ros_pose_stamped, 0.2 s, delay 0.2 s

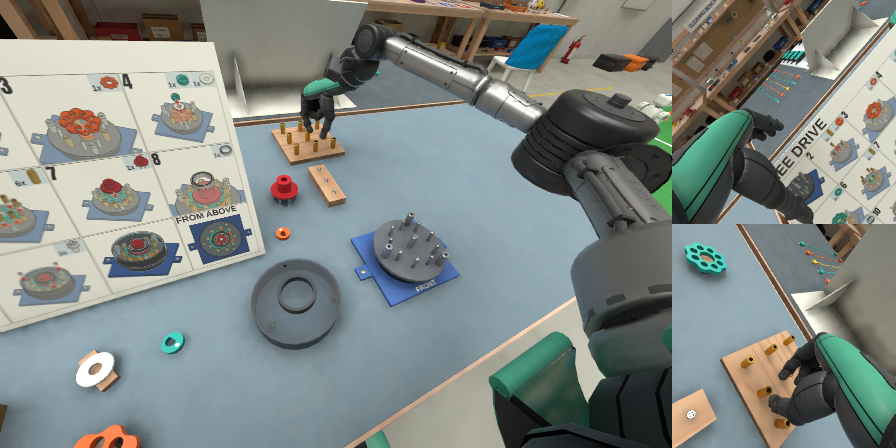R 700 -264 864, -1 0 -100, 85 53 -1, 11, tips 15 28 125, 15 64 125, 6 44 75, -10 40 66, -22 39 60. L 531 256 1113, 17 -6 -98, -92 34 -18, 96, tips 15 12 123, 21 -106 124, 4 -106 125, -13 -107 122, -28 -104 102. Base. Head -26 35. Camera 196 -39 1166, 55 -36 -75, -42 -90 12
right_pose: {position: {x: 0.7000, y: -0.2642, z: 0.8643}, orientation: {x: -0.486, y: -0.874, z: 0.003, w: 0.003}}
right_gripper: {position: 0.0107}
right_thumb: {thumb_x: 0.0148, thumb_y: 0.0282, thumb_z: 0.1248}
right_index: {index_x: 0.0151, index_y: 0.0643, index_z: 0.1251}
right_middle: {middle_x: 0.0064, middle_y: 0.0435, middle_z: 0.0747}
right_ring: {ring_x: -0.0100, ring_y: 0.0404, ring_z: 0.0661}
right_little: {little_x: -0.0216, little_y: 0.0395, little_z: 0.0598}
left_pose: {position: {x: 0.5307, y: 0.2560, z: 1.1132}, orientation: {x: -0.570, y: 0.817, z: -0.072, w: 0.053}}
left_gripper: {position: 0.0960}
left_thumb: {thumb_x: 0.0151, thumb_y: 0.0120, thumb_z: 0.1231}
left_index: {index_x: 0.0211, index_y: -0.1057, index_z: 0.1242}
left_middle: {middle_x: 0.0040, middle_y: -0.1062, middle_z: 0.1253}
left_ring: {ring_x: -0.0125, ring_y: -0.1069, ring_z: 0.1216}
left_little: {little_x: -0.0281, little_y: -0.1044, little_z: 0.1022}
base: {forward: 0.0000, left: 0.0000, turn_left: 0.000}
head: {pan: -0.456, tilt: 0.611}

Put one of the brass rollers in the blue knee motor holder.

right_pose: {position: {x: 0.6965, y: -0.2630, z: 0.8458}, orientation: {x: -0.486, y: -0.874, z: 0.003, w: 0.003}}
right_gripper: {position: 0.0108}
right_thumb: {thumb_x: 0.0148, thumb_y: 0.0283, thumb_z: 0.1248}
right_index: {index_x: 0.0147, index_y: 0.0649, index_z: 0.1251}
right_middle: {middle_x: 0.0064, middle_y: 0.0434, middle_z: 0.0746}
right_ring: {ring_x: -0.0100, ring_y: 0.0405, ring_z: 0.0662}
right_little: {little_x: -0.0213, little_y: 0.0395, little_z: 0.0598}
left_pose: {position: {x: 0.5304, y: 0.2558, z: 1.1135}, orientation: {x: -0.570, y: 0.817, z: -0.072, w: 0.053}}
left_thumb: {thumb_x: 0.0150, thumb_y: 0.0120, thumb_z: 0.1231}
left_middle: {middle_x: 0.0039, middle_y: -0.1062, middle_z: 0.1253}
base: {forward: 0.0002, left: -0.0002, turn_left: -0.001}
